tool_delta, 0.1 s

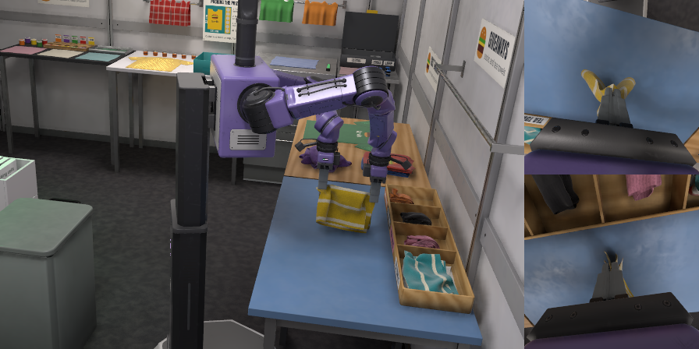R 417 778 1791, 1 100 1, -11 1 -99, 4. L 246 749 1809, 0 100 0, 11 0 99, 2. Base. Camera 1709, 2 37 93, 100 -6 0

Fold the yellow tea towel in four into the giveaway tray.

R501499462499501500501 L500500477500500500501 B500500500
